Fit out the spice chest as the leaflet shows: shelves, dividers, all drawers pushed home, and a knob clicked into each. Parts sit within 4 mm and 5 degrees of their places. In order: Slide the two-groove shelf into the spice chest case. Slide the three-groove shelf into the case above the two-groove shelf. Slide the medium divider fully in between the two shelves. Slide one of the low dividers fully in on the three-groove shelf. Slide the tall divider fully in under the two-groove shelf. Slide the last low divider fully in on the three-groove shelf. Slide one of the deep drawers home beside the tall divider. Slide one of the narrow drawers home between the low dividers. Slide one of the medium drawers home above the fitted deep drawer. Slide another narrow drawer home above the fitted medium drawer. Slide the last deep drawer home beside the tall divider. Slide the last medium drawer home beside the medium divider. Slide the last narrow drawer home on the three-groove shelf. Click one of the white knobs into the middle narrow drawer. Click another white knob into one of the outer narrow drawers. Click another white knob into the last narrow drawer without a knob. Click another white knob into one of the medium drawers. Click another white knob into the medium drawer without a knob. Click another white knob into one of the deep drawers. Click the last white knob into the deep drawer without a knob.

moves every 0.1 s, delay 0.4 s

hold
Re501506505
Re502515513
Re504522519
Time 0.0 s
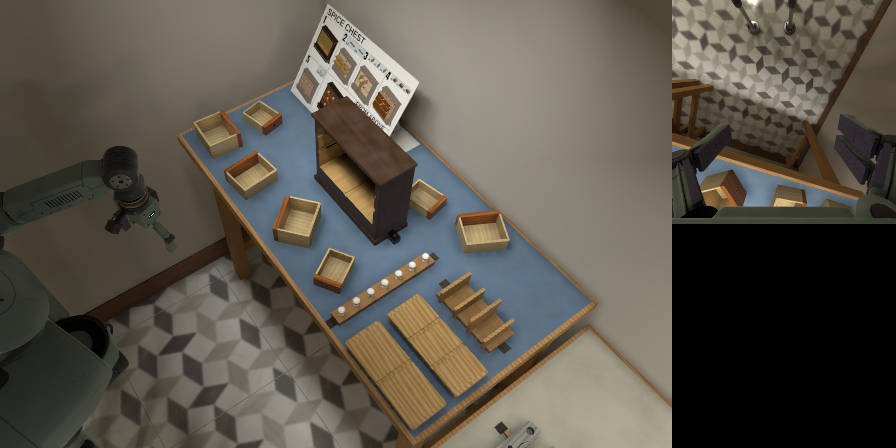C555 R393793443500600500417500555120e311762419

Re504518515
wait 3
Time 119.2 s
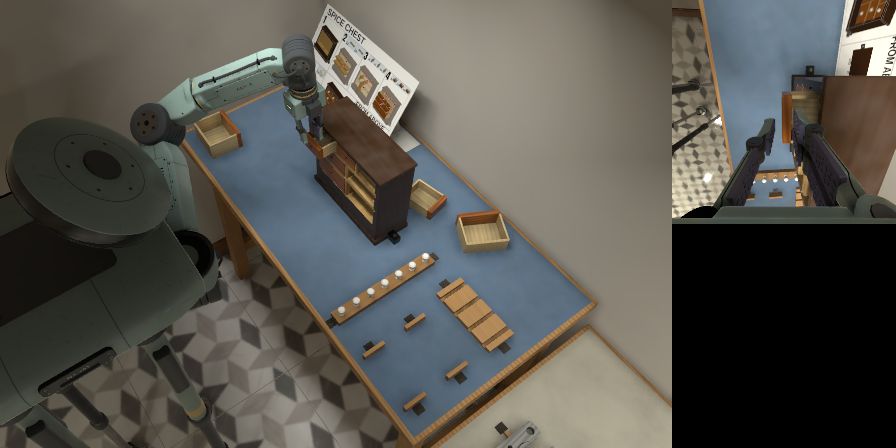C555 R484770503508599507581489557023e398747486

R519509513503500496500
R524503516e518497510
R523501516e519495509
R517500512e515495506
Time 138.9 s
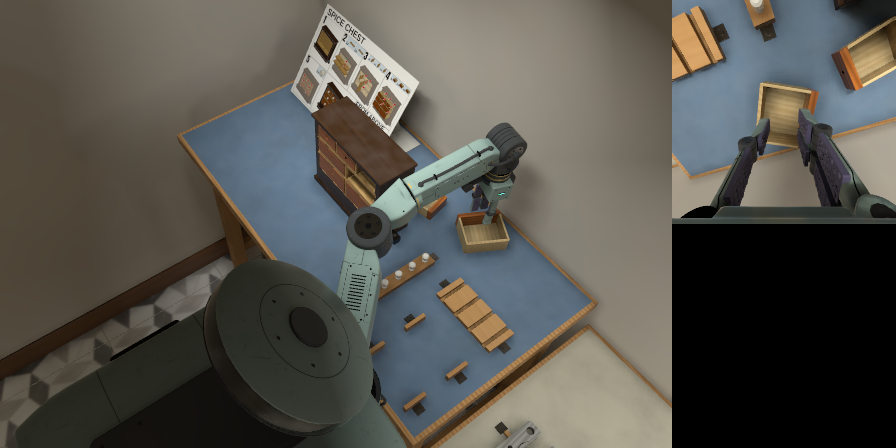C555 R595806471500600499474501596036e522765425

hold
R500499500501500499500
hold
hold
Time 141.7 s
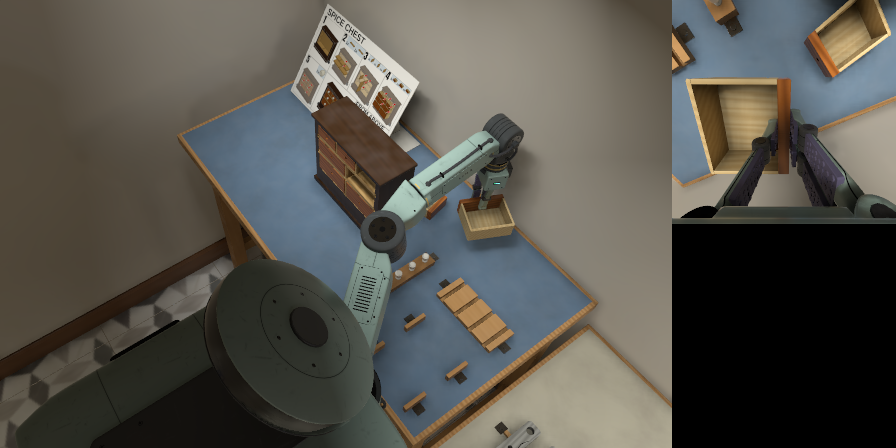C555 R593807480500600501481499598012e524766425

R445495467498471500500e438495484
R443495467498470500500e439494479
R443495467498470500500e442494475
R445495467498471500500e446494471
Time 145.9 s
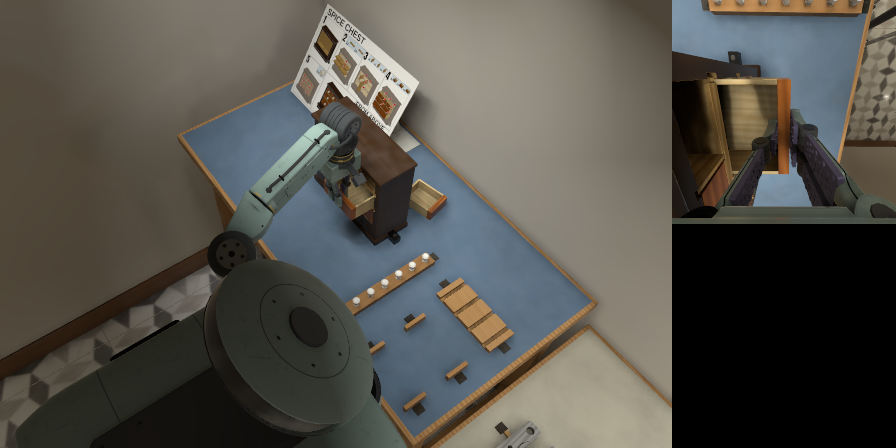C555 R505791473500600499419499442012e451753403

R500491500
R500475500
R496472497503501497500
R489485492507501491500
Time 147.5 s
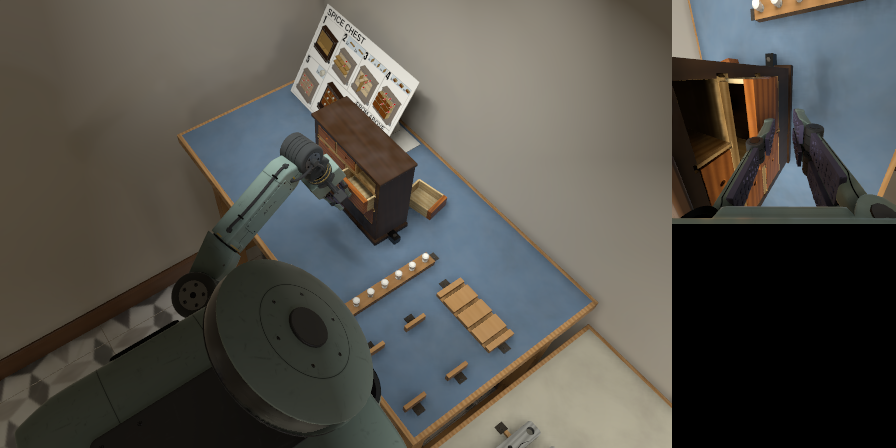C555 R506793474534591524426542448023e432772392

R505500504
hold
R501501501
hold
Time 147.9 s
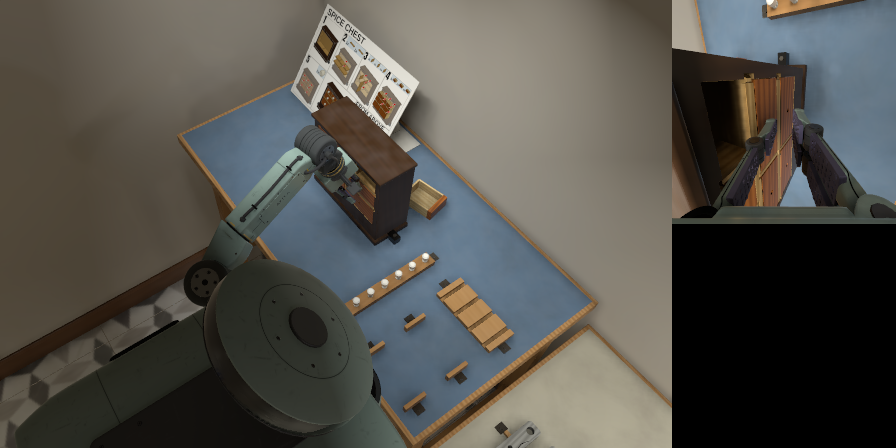C555 R512793478534591524426541447021e438771398

hold
R493499495497500503500
R485497490494500508500
R476494484491500513500e505476498
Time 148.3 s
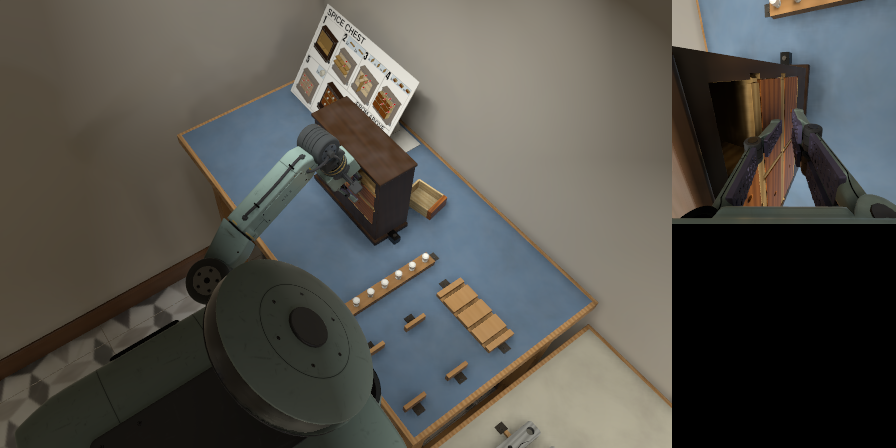C555 R513793478534591524426541447020e439771399

R471492477488500517513e507471497
R472494466487503519500e506471495
R482498457487508519500e503478493
R502506452492513513500e498489492
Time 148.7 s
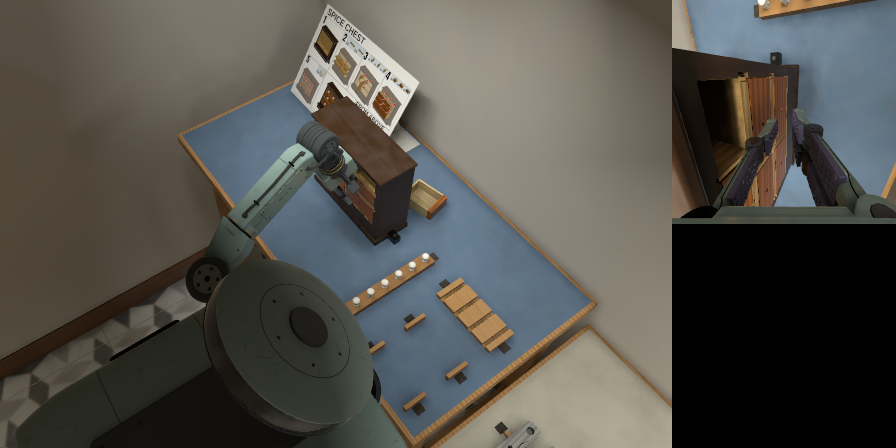C555 R509792476527594519423533445022e439769399

R523513451496517505500e494502494
R535517451499520501500e495508498
R540517456499521500500e501508505
R548517473499523500500e514507519
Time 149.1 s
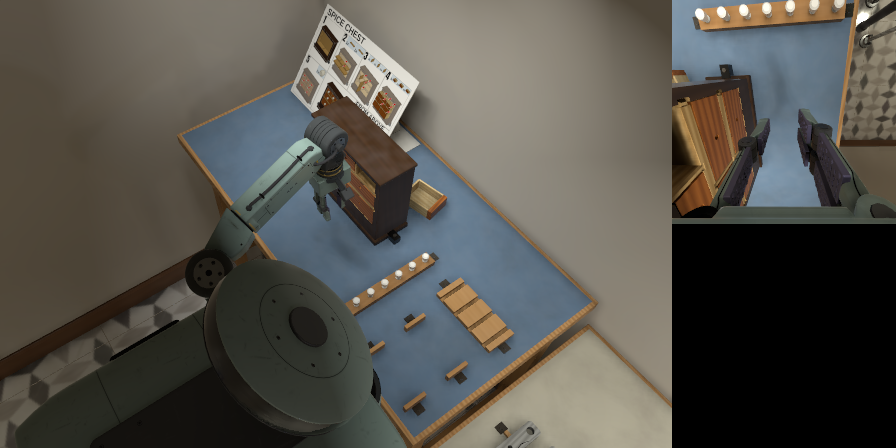C555 R499790461502600502414503448036e441758396

R555515494499524500500e529506533
R558513513499523499500e540505540
R555510525499521499500e546505539
R555509530500520499500e549505536
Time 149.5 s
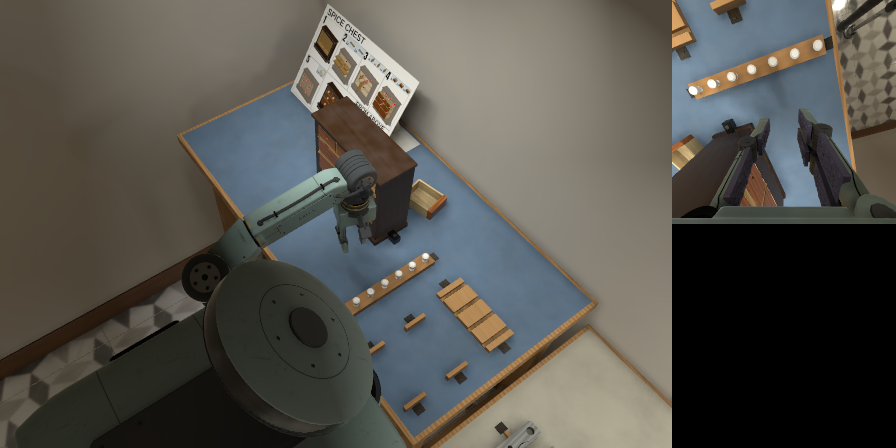C555 R514797442500600501403500475036e439759395

R554509530501519499500e550506531
R554509530501519499500e552506527
R554509531501519499500e555507524
R555509532501520500500e558507520
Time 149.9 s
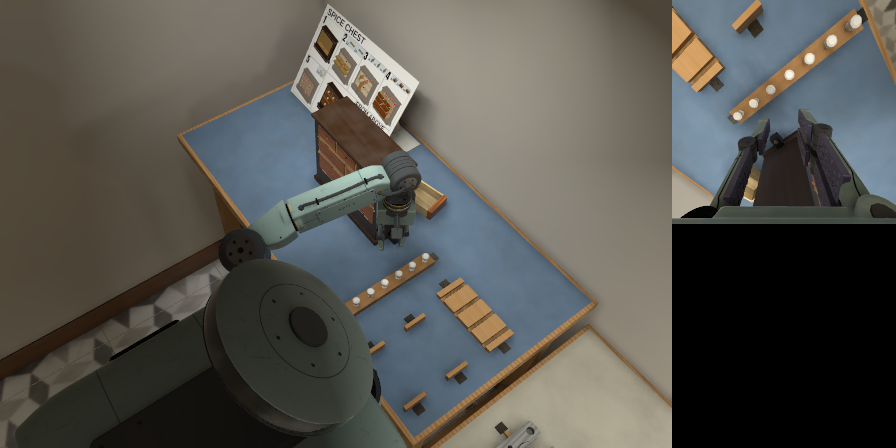C555 R535801446500600499400500504036e455761410

R553509532501520500500e559506515
R551508534501520499500e561506511
R545508537501519499500e560506506
R525508539503516501500
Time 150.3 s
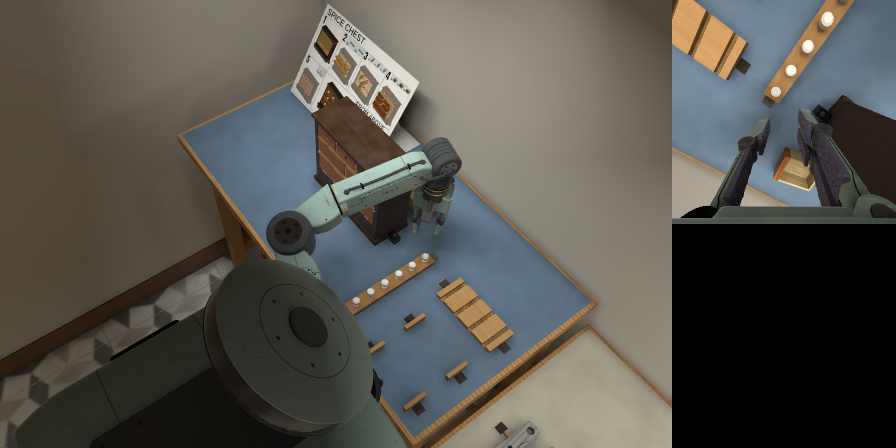C555 R561806461500600499407500535036e478764422

R503507539505512504500
R488509534509507508500
R483512524512503511500
R483513517511501511500
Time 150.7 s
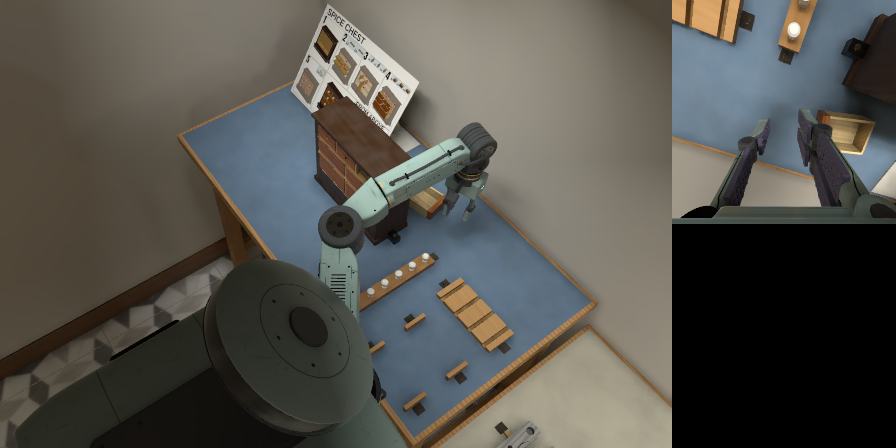C555 R581809475499600499420500560036e505766427

R486509512508500508500
R492505507505500505500
hold
hold
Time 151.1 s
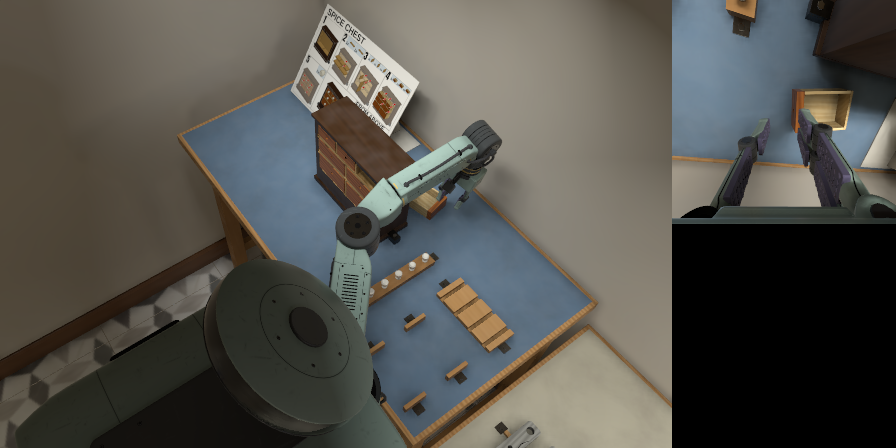C555 R576813488487598511427482566036e513767427

R498509502e498500500
R496517503
R495522504500499500500
R495523504
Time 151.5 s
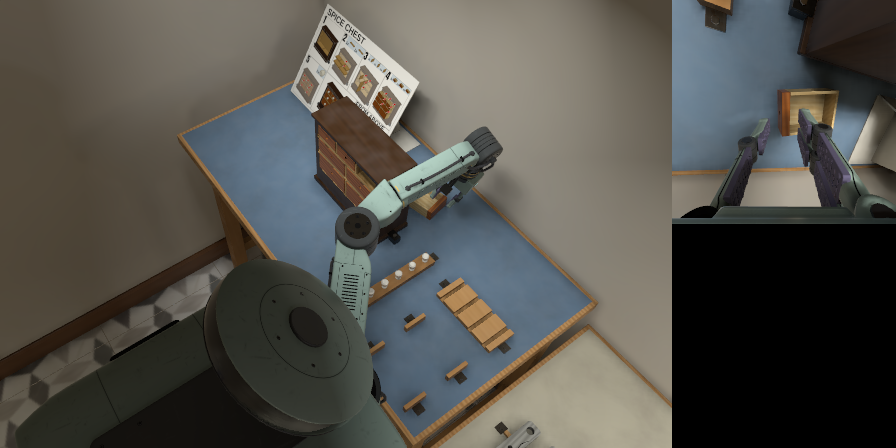C555 R574815490481597517429474565036e513767427

R496522504
R497518503500500500464
R498511502
hold
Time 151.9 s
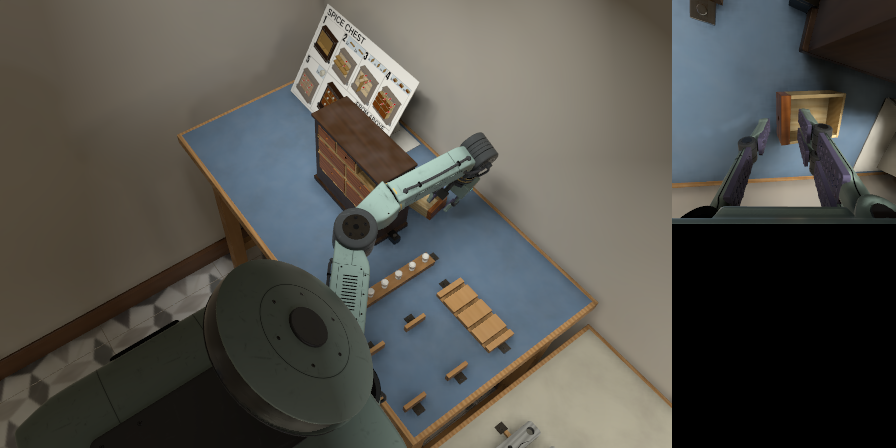C555 R572822491481597517428474565036e511769428

hold
hold
hold
hold
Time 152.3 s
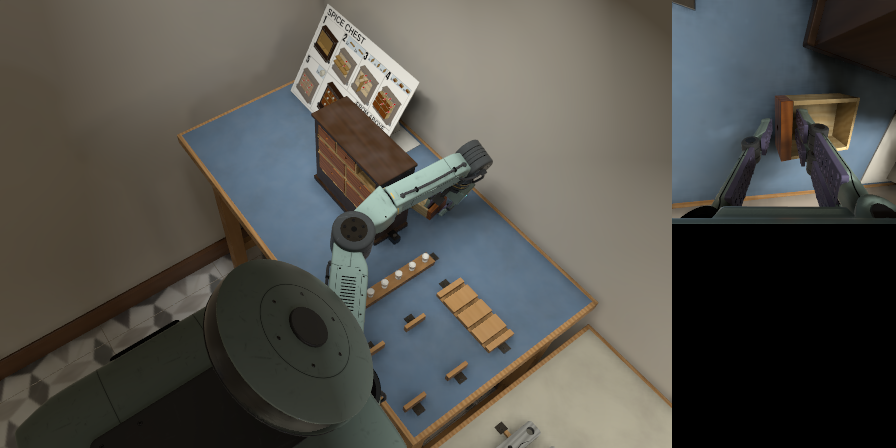C555 R571828493481597517428474565026e510773428

hold
R500498499
R502490498
R504479496
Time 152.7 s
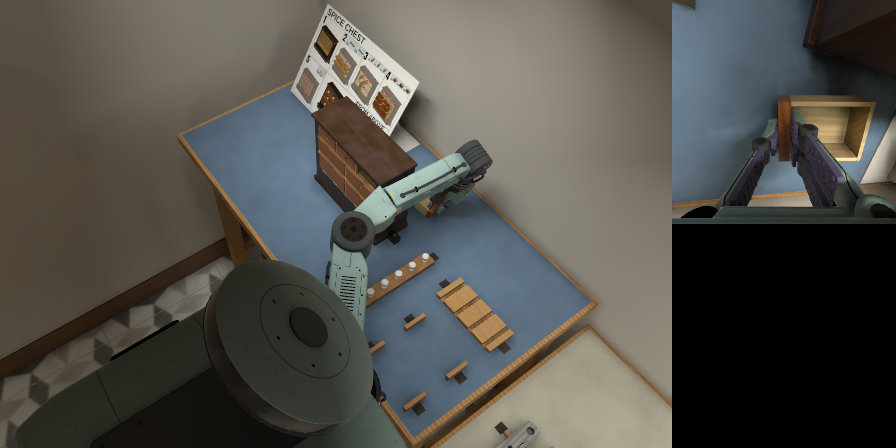C555 R571828492481597517428474565013e510773428

R506469495e505484496
R508465493e507481495
R511466490497500497500e507483495
R515472487494500493500
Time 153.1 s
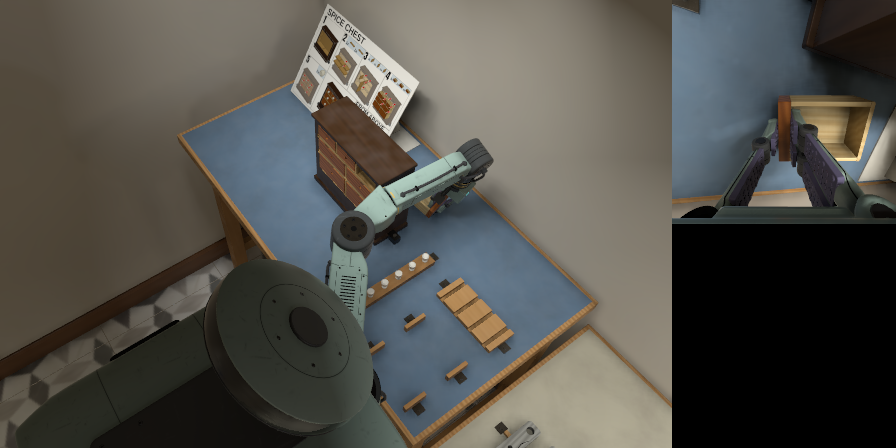C555 R571827492481597517428474564012e510772428

R518483481490501489500
R522494473487504486500
R519500461490511490500
R511499450495518496500e476502502
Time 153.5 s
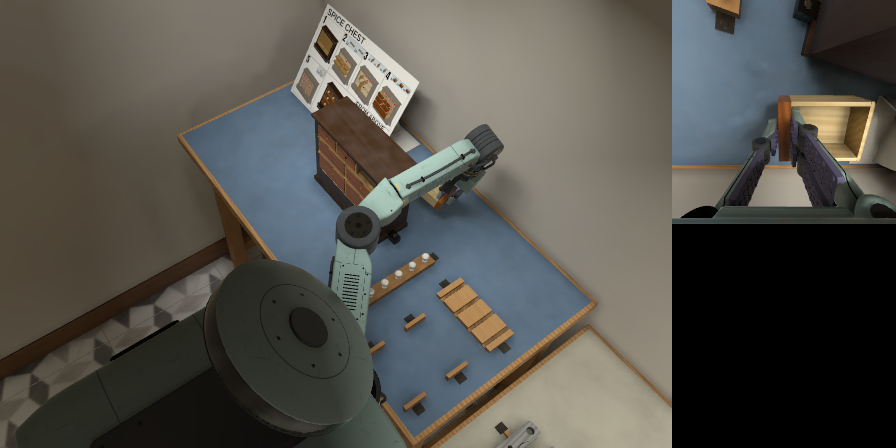C555 R575812488484598514427479565012e513765427

R489495450498522499500e460497499
R467491456499523500500e450497497
R453490463499523500500e443494492
R449489466499523501500e442485485
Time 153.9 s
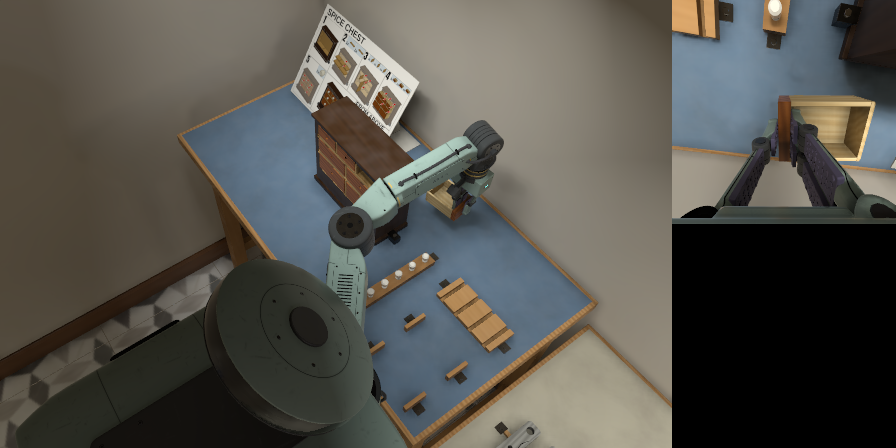C555 R583809474500600501434499575012e510767427

R448489467499522501500e444488482
R448489467498521501500e448496481
R447489467498522501500e447490474
R448489468499522501500e450488470
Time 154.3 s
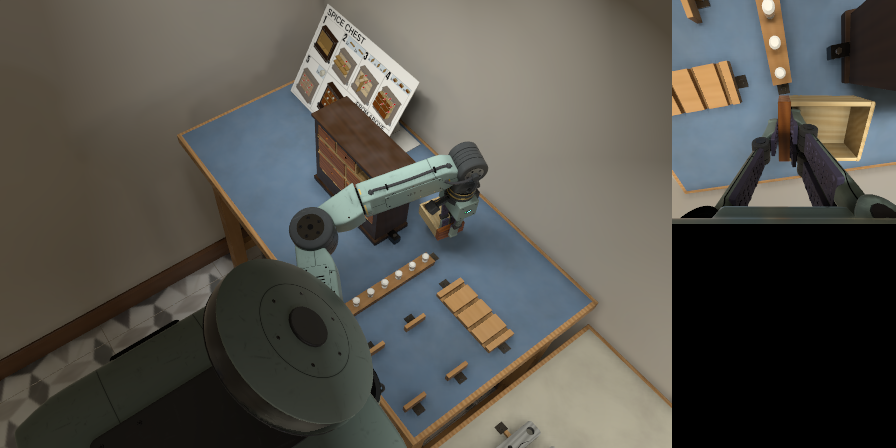C555 R572806458501600501458499591012e490765426

R448489467499522501500e451496469
R447489468499522501500e450493462
R447489470499523501500e453494459
R446487474499524501500e457491454
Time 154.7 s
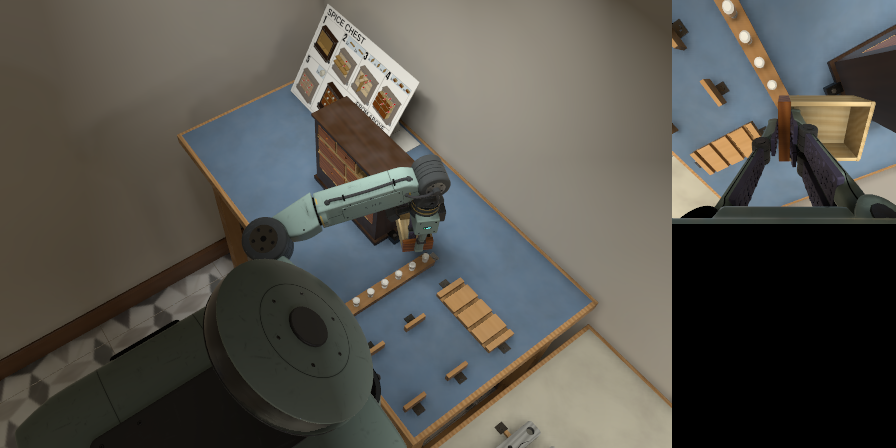C555 R548801443500600501493499600012e466761417

R447484491499525501500e465497460
R449481512499526501500e477495468
R456480532499525500500e490491481
R463479544500523500500e501486493
